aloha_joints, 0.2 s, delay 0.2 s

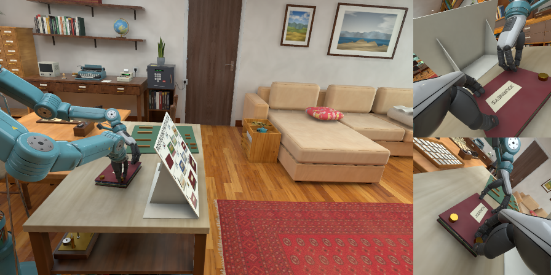R joints 52 41 -68 88 69 -46 -18, 493 -151 841, -1 -1 -100, 55 84 -1, 10, tips 14 34 124, 24 58 126, 6 59 125. L joints 49 2 -36 48 63 -58 -30, 552 -7 842, -21 -27 -94, -66 74 -6, 59, tips 18 -10 124, 21 -83 125, 5 -84 125. Torso joints 359. Base. Camera 293 -1109 1388, 49 79 -36, 86 -51 6
[0.859, 0.038, -0.630, 0.839, 1.096, -1.008, -0.524, 0.61, 0.018, -0.010, 0.124, 0.021, -0.083, 0.125, 0.005, -0.084, 0.125, 0.904, 0.708, -1.195, 1.540, 1.210, -0.796, -0.308, 0.10, 0.014, 0.034, 0.124, 0.024, 0.058, 0.126, 0.006, 0.059, 0.125, 0.359, 0.000, 0.000, 0.000]

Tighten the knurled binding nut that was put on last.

[0.855, 0.037, -0.630, 0.826, 1.097, -1.002, -0.536, 0.61, 0.015, -0.010, 0.124, 0.021, -0.084, 0.125, 0.004, -0.083, 0.125, 0.686, 0.621, -1.024, 1.765, 0.376, -1.103, 0.796, 0.00, 0.017, 0.052, 0.118, 0.022, 0.049, 0.122, 0.006, 0.052, 0.121, 0.359, 0.000, 0.000, 0.000]
